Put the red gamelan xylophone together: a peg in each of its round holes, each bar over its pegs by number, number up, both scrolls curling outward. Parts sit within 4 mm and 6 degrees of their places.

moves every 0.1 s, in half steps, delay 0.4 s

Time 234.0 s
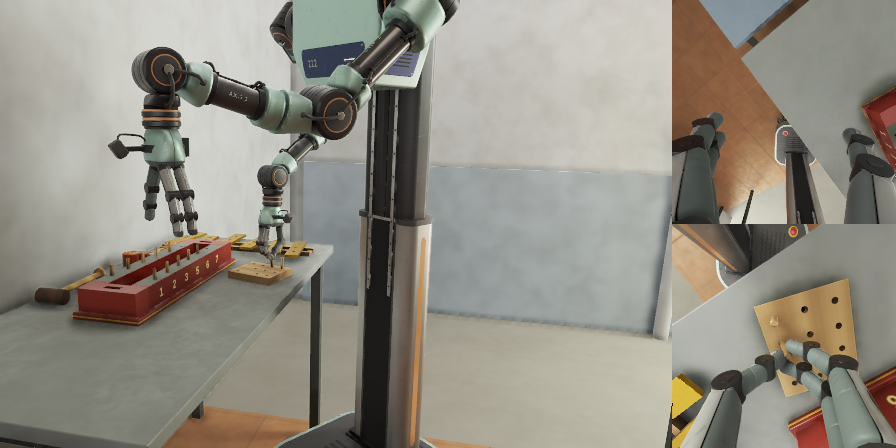C511 R453595624499600491435492424000t500494644i512510647m488501644e498487675 L429538459500600500436500577126t500575645i512426647m488426647e494493504

R459428504500506500500
R439446507500506500500
R421462508500506500500
R410474509500506500500
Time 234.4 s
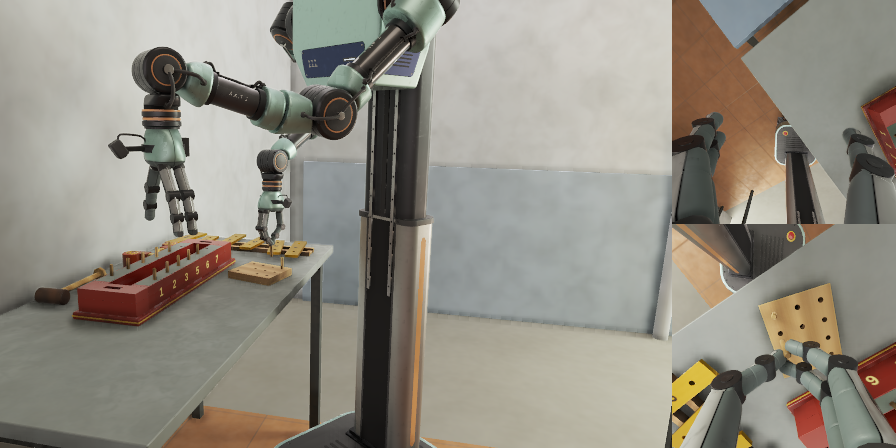C511 R452581625499600491433492426000t500494644i512509646m488501644e490477685 L430538459500600500436500577126t500575645i512426647m488426647e494493504

R402484508500506500500
R399490510499506502500
R397494511499506502500
R399496510499506502500
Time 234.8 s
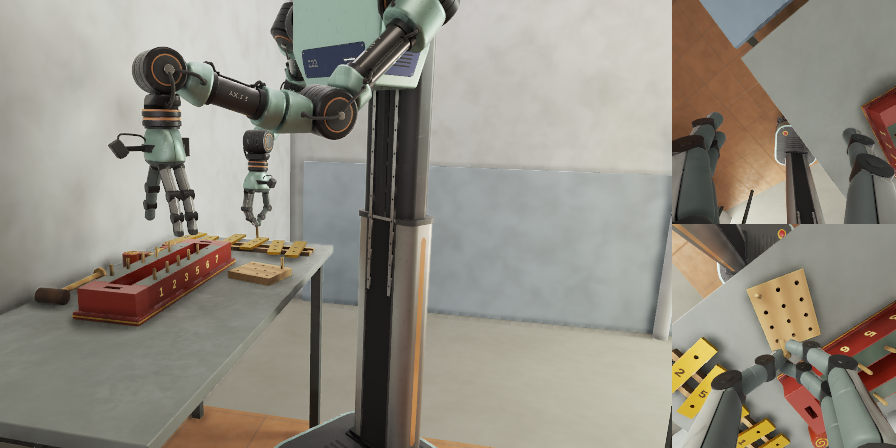C511 R437571626499600491430492429000t500494644i512509646m488501644e457466693 L429538460500600500436500577126t500575645i512426647m488426647e494493504

R399496510499506502500
R398498511499506502500
R400502512500506500500
R409508510500506500500
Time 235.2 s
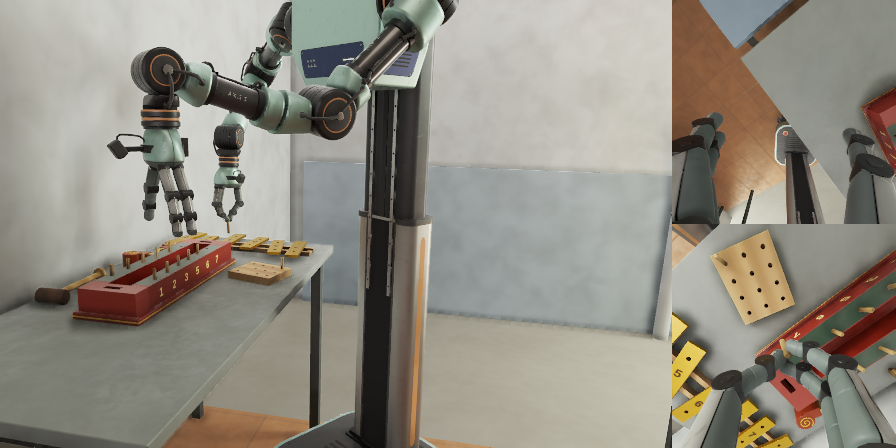C511 R415569628498600491427492432000t500494644i512509646m488501644e434456689 L429538459500600500436500577126t500575645i512426647m488426647e494493504

R427518507
R450530506
R474530503
R492524500
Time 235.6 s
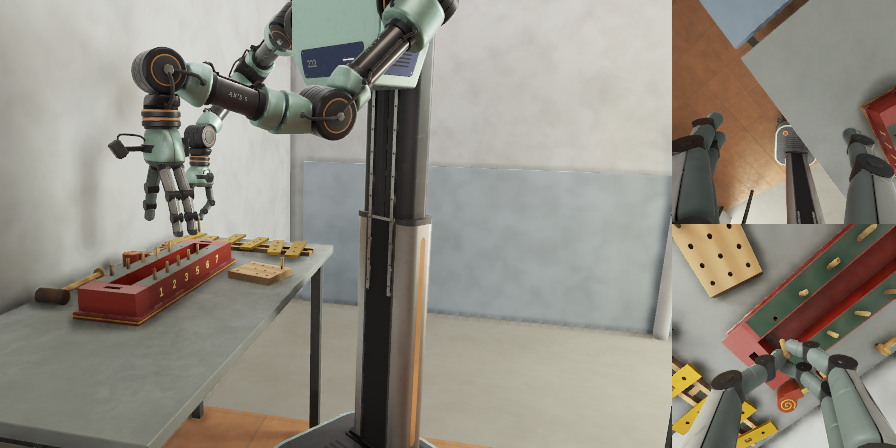C511 R393570631498600491424492436000t500494644i512509646m488501644e434465685 L429538459500600500436500577126t500575645i512426647m488426647e494493504

R500514500
R501510502i500484493m500494497
R501508502
R501506502
